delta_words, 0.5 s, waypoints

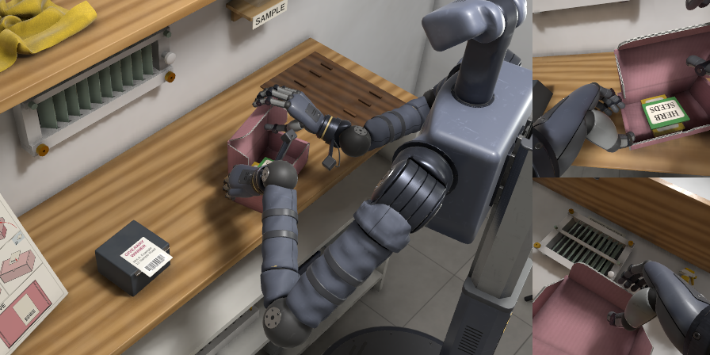R 50 1215 1432, -85 41 32, -38 -91 14, 55, tips 15 12 124, 21 82 125, 4 82 125, -13 82 122, -27 84 109. L 30 1330 1308, 21 88 43, 93 -3 -38, 47, tips 16 -16 124, 21 -77 125, 4 -78 125, -13 -78 122, -27 -80 109. Base. Camera 2268, 3 70 71, 100 -5 0

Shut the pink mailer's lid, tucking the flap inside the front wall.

R right 31 up 7 near 18 tipnear 2 tipright 6t500499500i500501500m500500500r500500500l500500500 L down 15 near 1 tipnear 1 close 1t490499500i501500500m500501500r500500500l500500500 B500500500
